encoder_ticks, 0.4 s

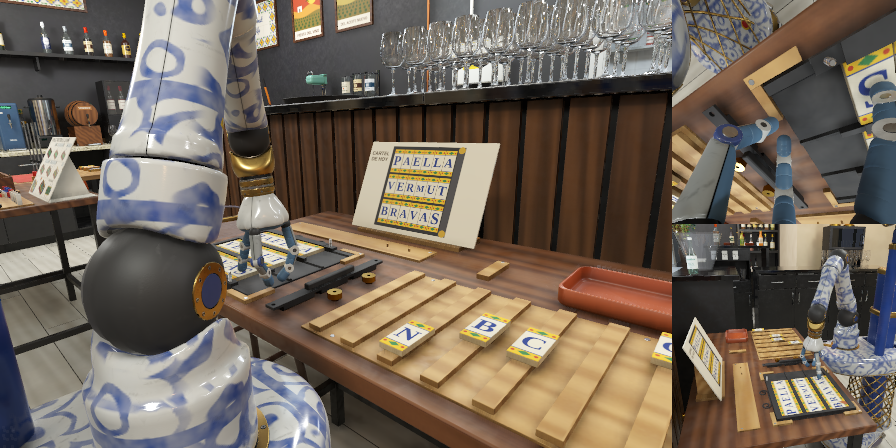R joints -28 19 19 116 -15 52 25, 349 244 16, 0 -13 -99, 86 50 -6, 71, tips 0 -16 147, 86 50 137, -13 8 147. Torso joints 389. Base. Camera -63 -344 291, 68 69 -25, 70 -71 -4
1731,2270,2260,3363,1883,2640,2331,71,0,-16,147,86,50,137,-13,8,147,389,0,0,2048

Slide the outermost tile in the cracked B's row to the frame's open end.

1764,2237,2249,3413,1883,2624,2293,54,0,-15,147,73,40,146,-13,8,147,389,0,0,2048
